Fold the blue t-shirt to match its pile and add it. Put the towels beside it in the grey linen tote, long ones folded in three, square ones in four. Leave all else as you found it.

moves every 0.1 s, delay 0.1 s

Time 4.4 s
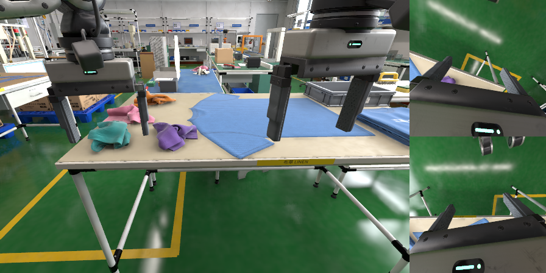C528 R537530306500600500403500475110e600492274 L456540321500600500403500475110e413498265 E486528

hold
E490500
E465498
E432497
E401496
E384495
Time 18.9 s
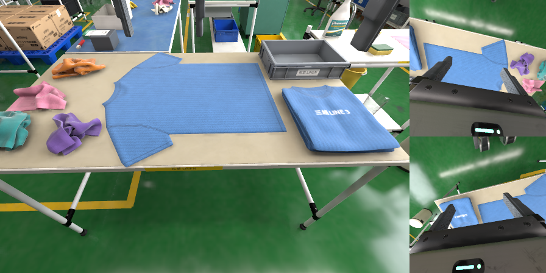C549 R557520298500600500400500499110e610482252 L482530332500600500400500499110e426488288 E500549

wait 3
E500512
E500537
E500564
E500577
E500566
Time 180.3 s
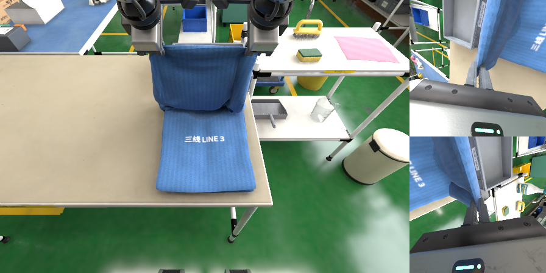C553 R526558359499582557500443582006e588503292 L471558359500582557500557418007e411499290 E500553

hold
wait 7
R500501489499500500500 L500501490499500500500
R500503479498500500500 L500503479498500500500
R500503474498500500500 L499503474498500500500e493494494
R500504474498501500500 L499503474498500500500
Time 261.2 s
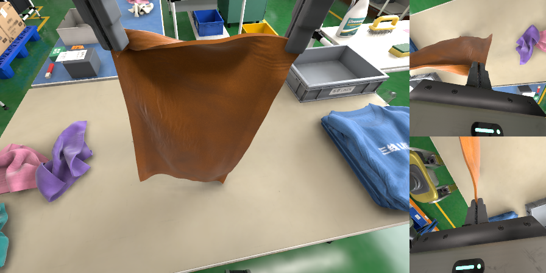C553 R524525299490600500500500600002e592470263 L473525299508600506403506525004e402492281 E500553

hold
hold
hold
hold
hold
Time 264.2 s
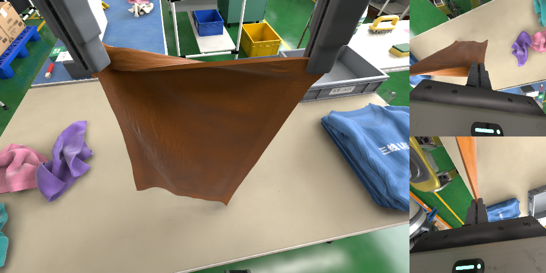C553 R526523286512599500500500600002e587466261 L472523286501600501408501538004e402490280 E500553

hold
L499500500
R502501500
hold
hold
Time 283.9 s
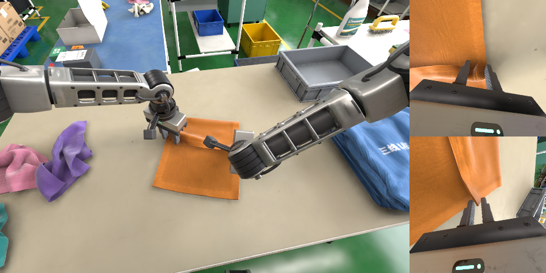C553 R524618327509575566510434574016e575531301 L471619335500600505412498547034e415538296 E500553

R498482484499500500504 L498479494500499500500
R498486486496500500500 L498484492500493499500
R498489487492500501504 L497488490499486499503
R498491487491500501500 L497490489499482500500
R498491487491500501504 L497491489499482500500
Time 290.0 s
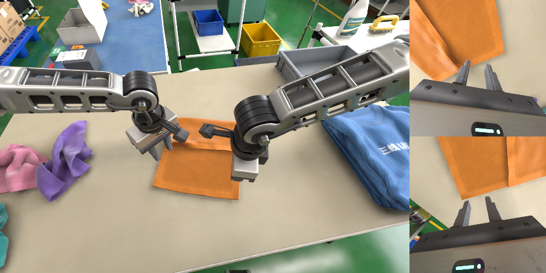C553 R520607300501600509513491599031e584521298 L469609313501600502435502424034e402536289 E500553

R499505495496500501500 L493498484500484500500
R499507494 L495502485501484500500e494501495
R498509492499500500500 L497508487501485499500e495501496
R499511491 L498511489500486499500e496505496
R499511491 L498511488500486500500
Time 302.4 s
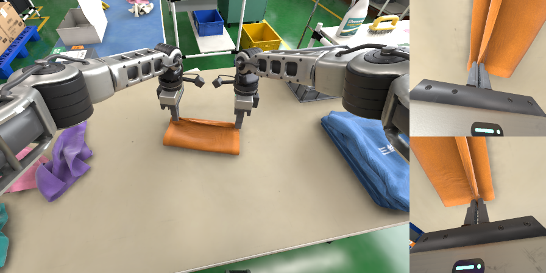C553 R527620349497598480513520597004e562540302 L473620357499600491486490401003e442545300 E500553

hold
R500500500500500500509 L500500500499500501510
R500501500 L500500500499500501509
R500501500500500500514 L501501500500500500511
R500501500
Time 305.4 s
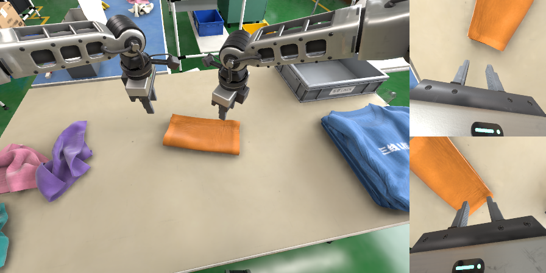C553 R513601347500598520558484580040e570519302 L456595347499599515502515401039e404530291 E500553

R482499496506515503500 L477487482502491500500
R482499496506515503500 L478486483503491500500
R483499496506515503500 L478486483503491500500
R483499495506515503500 L477487482502491500500e480490482
R483499495506515503500 L477487482502491501500
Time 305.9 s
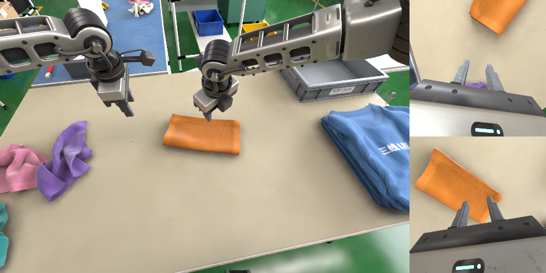C553 R504601345502595530579480558040e564518303 L444588338496598520518520404039e391527281 E500553

R482499496506515503500 L478487482503491501500
R483500496506515503500 L478487483503491500500
R482500496506515503500 L477487483502491500500
R478504497507515503500 L477487484502489500500
R473508499509515504500 L477486485503488500500
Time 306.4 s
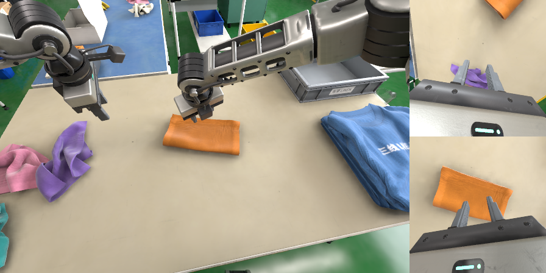C553 R494601343506591540593480532040e553520304 L432581328492597524535525410039e381524269 E500553

R472511500510516504500e465511498 L476485485504487500500
R472511500510516504500e461512496 L476485485504487499500
R471511499510515503500e461515494 L477486486504487499500
R471511499510515503503e465523491 L477486486503487500500
R471510500510515504500e469531489 L476486486503487500500
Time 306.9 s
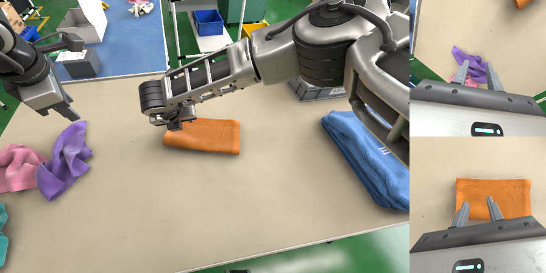C553 R479607342514583553599483501043e534527301 L420572320487595528555531423039e374522256 E500553

R473509500510514504500e471535487 L478486487503487500500
R484507499506509502500 L486492491502492500500
R495503500
R500499502501500500500
R500500500
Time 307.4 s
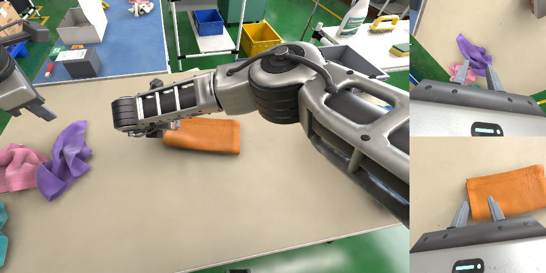C553 R471609342519579558598487486043e525537297 L414568317484594530564533431039e372522249 E500553

hold
hold
hold
R500507505500500500497e499510498
R499514509e497518495
R498517510e495519493
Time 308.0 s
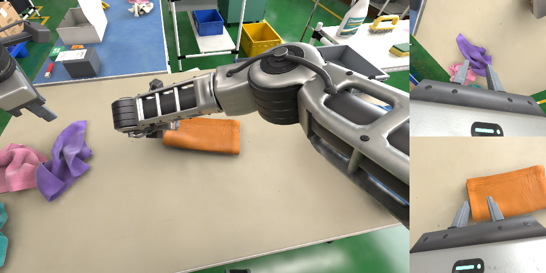C553 R471611344519579558598487486040e525540296 L414569317483594530564533431039e372522250 E500553

R497516510
R497517510
R498516510
R499512506
R500508503e498511495
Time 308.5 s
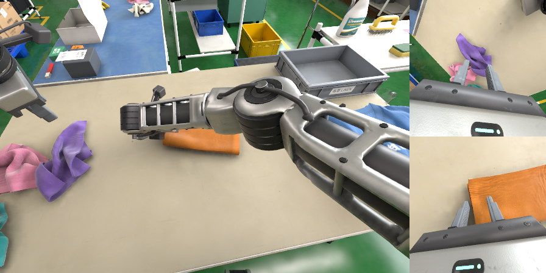C553 R470620349519579558598487486040e520547291 L414569317483594530564533431039e372522249 E500553

R499507501e501513494
R500507501e500512495
R500505501e500508496
R500503500
hold
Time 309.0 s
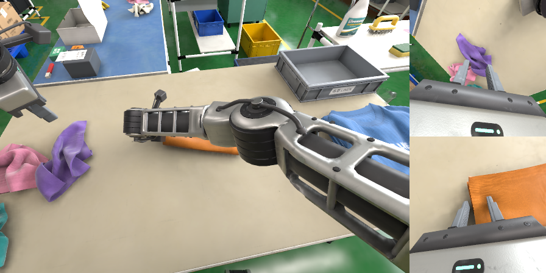C553 R470623350519579559598487486040e520552289 L414569317483594530564533431039e372522250 E500553

L500500500
hold
R500501500
hold
R501501500
R503501500500500500494
R504501500
R504501499500500500494
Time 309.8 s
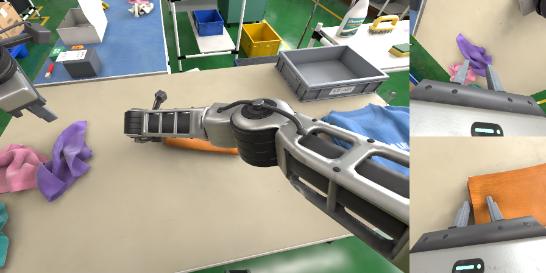C553 R471623349519579559598487486034e521552290 L414569317483594530564533431039e372522250 E500553

R504501500
R504501500499500500494
R505501500
R505501499500500501494
R506501500
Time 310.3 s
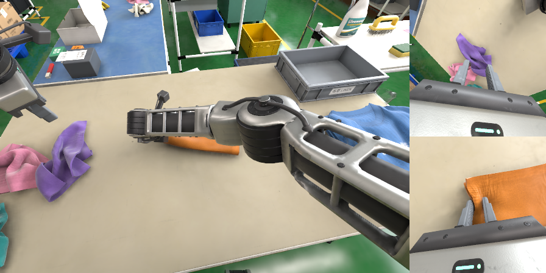C553 R473623349519579559598486486017e524552292 L414569317483594530564533431039e372522250 E500553

R506502500500500500497
hold
R503502500
hold
R502501500499501500492
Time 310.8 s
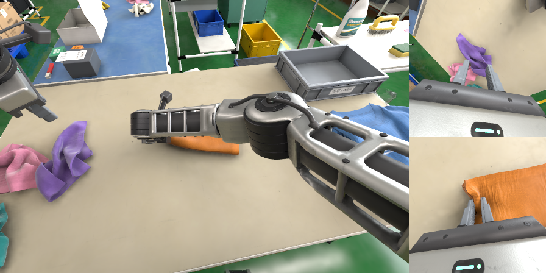C553 R474623349518578559598487487015e526552293 L414569317484594530564533431039e372522250 E500553

R501501500499501500492
R500502500499500500494
R500502500500500500494
R500502500500500500494
hold
hold
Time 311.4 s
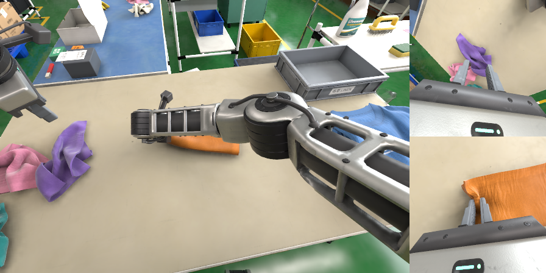C553 R474623349519579559598487486012e526552292 L414569317483594530564533431039e372522250 E500553

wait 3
R504491500
R507481499499500499500
R508476499
R508475499
R512474499500500499500
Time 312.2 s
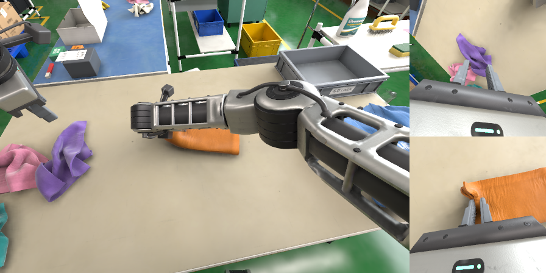C553 R477615348519579558598486487012e532547297 L414569317484594530564533431039e372522249 E500553

R517473498
R519472498
R519472497
R519472497
R519473498
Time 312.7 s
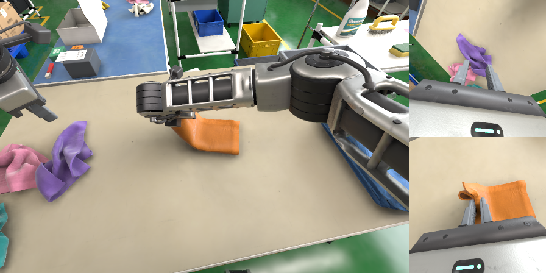C553 R486601347520579558598485487012e545538302 L414569317484594530564533431039e372522249 E500553

R519472498
R519473497
R518475497
R518477497500500501500
R519477498
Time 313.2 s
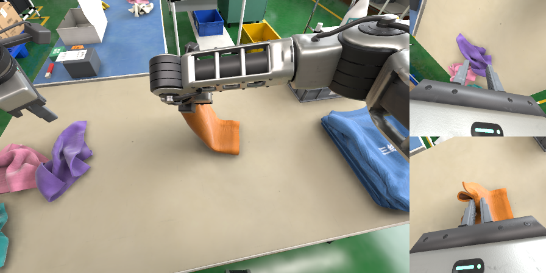C553 R496587346520579558598485487012e557530304 L414569317484594530564533431039e372522249 E500553

R519478498500501501500
R518478498500501501500
R518478497500500501500
R519478497500500501500
R519478498500500501500
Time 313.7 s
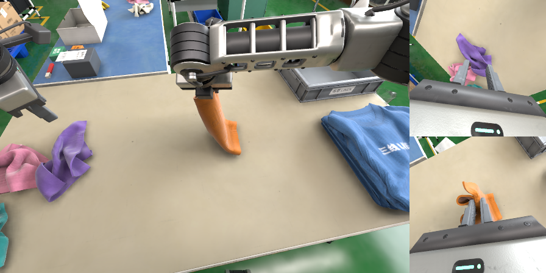C553 R506575344518579559598488487012e568523302 L414569317484594530564533431039e372522249 E500553

R518478498500500501500
R518478497500500501500
R516476498500499501500
R513474498
R512474498500498500500
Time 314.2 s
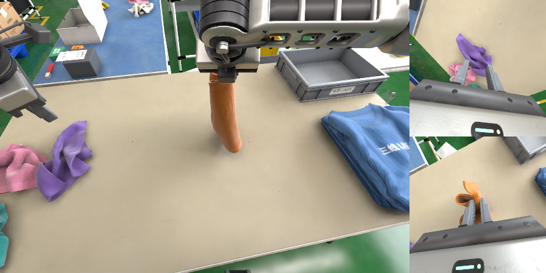C553 R515562343515579559599490488012e578517299 L414569317484594530564533431039e372522249 E500553

R512474498500498499500
R512474498500498500500
R512473498500498500500
R512474498500497500500
R511476497
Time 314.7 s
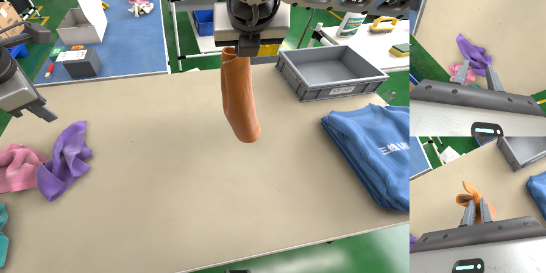C553 R521548342513579560599490492012e585511296 L414569317484594530564533431039e372522249 E500553

R507485498500499500500
R502494500
hold
hold
hold
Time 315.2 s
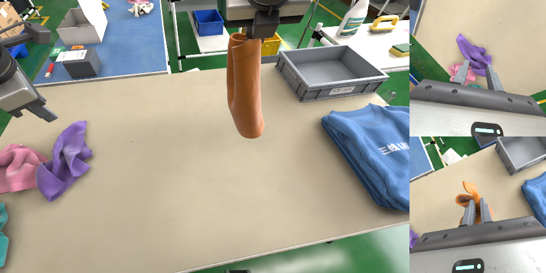C553 R524543341512579560599490493012e587510295 L414569317483594530564533431039e372522249 E500553

hold
hold
hold
hold
hold
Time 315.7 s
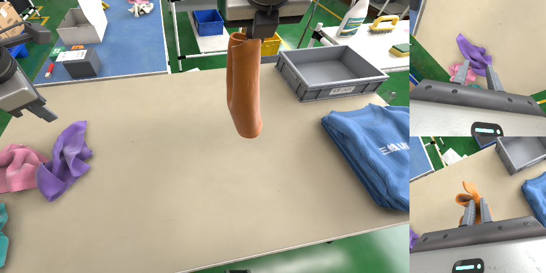C553 R524543341512579560599490493012e587510295 L414569317483594530564533431039e372522249 E500553

hold
hold
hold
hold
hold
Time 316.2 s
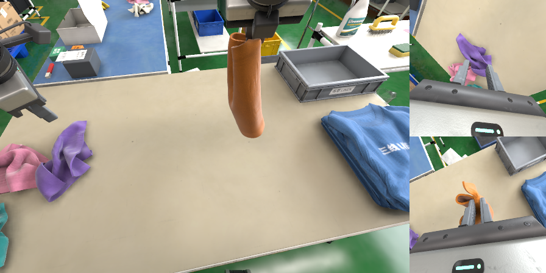C553 R524543341512579560599490493012e587510295 L414569317483594530564533431039e372522249 E500553

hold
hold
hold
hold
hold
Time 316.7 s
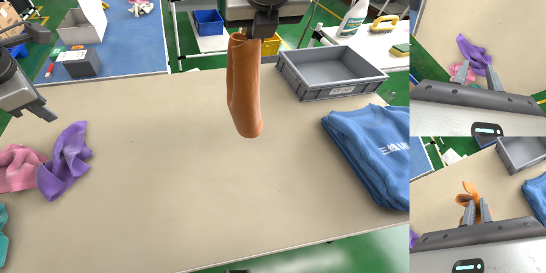C553 R524543341512579560599490493012e587510295 L414569317483594530564533431039e372522249 E500553

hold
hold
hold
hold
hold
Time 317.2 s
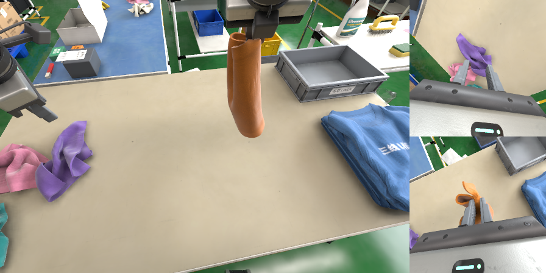C553 R524543341512579560599490493012e587510295 L414569317483594530564533431039e372522249 E500553

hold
E511497
E536493
E570487
E603482
